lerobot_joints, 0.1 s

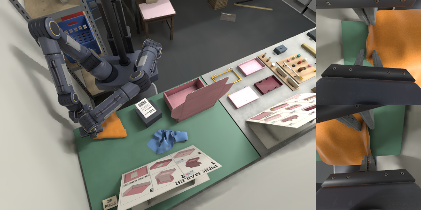R joints -25 21 -37 116 -7 35 -19, 426 -260 851, 16 4 -99, 25 -97 0, 2. L joints -23 80 47 43 -47 76 -112, 513 -234 851, -10 -30 -95, -24 93 -27, 25. Torso joints 431. Base. Camera 857 116 1754, -45 6 -89, 19 98 -3
{"right_j1.pos": -25.4, "right_j2.pos": 21.0, "right_j3.pos": -36.8, "right_j4.pos": 115.9, "right_j5.pos": -6.5, "right_j6.pos": 34.8, "right_j7.pos": -19.3, "right_grip.pos": 2, "left_j1.pos": -23.3, "left_j2.pos": 80.5, "left_j3.pos": 47.4, "left_j4.pos": 43.0, "left_j5.pos": -47.0, "left_j6.pos": 75.8, "left_j7.pos": -111.6, "left_grip.pos": 23, "t1.pos": 430.6, "forward.pos": 0.0, "left.pos": 0.0, "turn_left.pos": 0.0}

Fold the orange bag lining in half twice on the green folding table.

{"right_j1.pos": -25.4, "right_j2.pos": 21.0, "right_j3.pos": -36.8, "right_j4.pos": 115.9, "right_j5.pos": -6.5, "right_j6.pos": 34.8, "right_j7.pos": -19.3, "right_grip.pos": 4, "left_j1.pos": -23.3, "left_j2.pos": 79.4, "left_j3.pos": 47.6, "left_j4.pos": 43.3, "left_j5.pos": -46.6, "left_j6.pos": 76.6, "left_j7.pos": -111.5, "left_grip.pos": 23, "t1.pos": 430.7, "forward.pos": 0.0, "left.pos": 0.0, "turn_left.pos": 0.0}
